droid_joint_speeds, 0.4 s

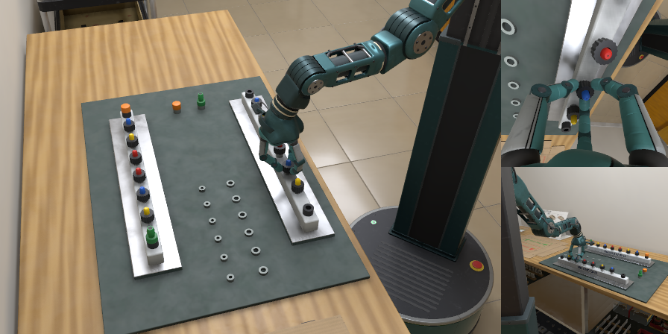R joints 30 34 57 -12 -63 -155, 518 -261 941, -11 14 -98, -61 78 17, 24, tips 0 -19 153, 18 10 152, -18 10 153. Torso joints 840. Base. Camera 1406 199 1804, -64 -40 -66, -54 84 0

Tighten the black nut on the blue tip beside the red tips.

[-0.07, 0.21, -0.39, -0.66, -0.71, 2.21, 0.95, 0.000, 0.007, -0.005, -0.009, -0.004, -0.007, 0.008, -0.003, -0.006, 0.000, 0.000, 0.000, 0.000]
